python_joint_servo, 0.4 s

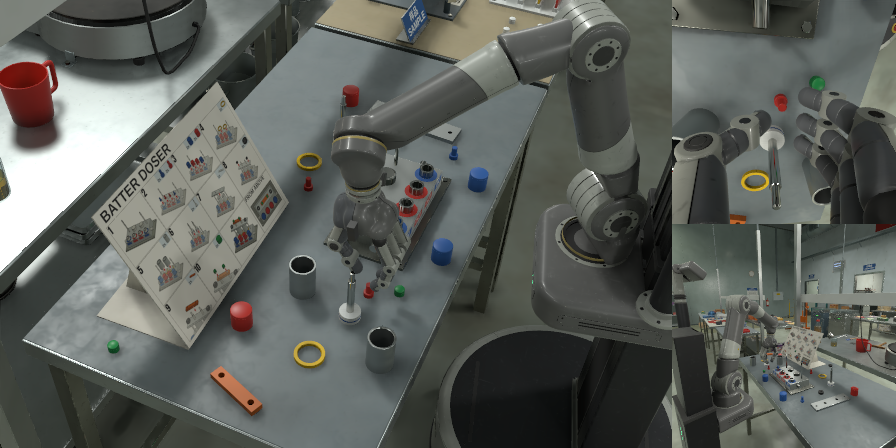R joints -24 14 1 105 -19 79 -168, 476 213 897, -12 2 -99, -97 19 12, 26, tips 0 -26 176, 30 23 178, 0 24 179, -30 23 178. Torso joints 574. Base. Camera 352 1274 2017, 13 -71 -69, -98 -20 3
arm.servo_j([-0.414, 0.239, 0.024, 1.833, -0.327, 1.381, -2.932])
arm.gripper.move(0.026)
arm.move_thumb(0.000, -0.026, 0.176)
arm.move_index(0.030, 0.023, 0.178)
arm.move_middle(0.000, 0.024, 0.179)
arm.move_ring(-0.030, 0.023, 0.178)
torso.move(0.574)
base.move(0.000, 0.000, 0.000)

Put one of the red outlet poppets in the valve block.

arm.servo_j([-0.413, 0.247, 0.029, 1.852, -0.318, 1.338, -2.936])
arm.move_ring(-0.030, 0.024, 0.178)
